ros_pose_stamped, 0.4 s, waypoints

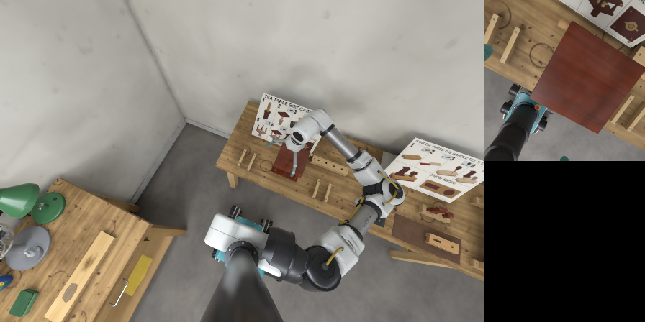R 486 -48 1068, 11 4 -99, -2 -100 -5, 175, tips 0 -106 193, 103 59 184, -103 60 184. Base. Camera 31 15 1983, 33 14 -93, 38 -93 0
pose: {position: {x: 0.4856, y: -0.0480, z: 1.0679}, orientation: {x: -0.998, y: 0.012, z: -0.053, w: 0.022}}
gripper: {position: 0.1749}
thumb: {thumb_x: 0.0000, thumb_y: -0.1062, thumb_z: 0.1932}
index: {index_x: 0.1028, index_y: 0.0595, index_z: 0.1843}
middle: {middle_x: -0.1030, middle_y: 0.0596, middle_z: 0.1842}
base: {forward: 0.0000, left: 0.0000, turn_left: 0.000}

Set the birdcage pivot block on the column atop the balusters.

pose: {position: {x: 0.4285, y: -0.0679, z: 1.1198}, orientation: {x: -0.989, y: 0.012, z: -0.142, w: 0.050}}
thumb: {thumb_x: 0.0000, thumb_y: -0.1061, thumb_z: 0.1930}
index: {index_x: 0.0964, index_y: 0.0561, index_z: 0.1902}
middle: {middle_x: -0.0966, middle_y: 0.0562, middle_z: 0.1901}
base: {forward: 0.0000, left: 0.0001, turn_left: 0.000}
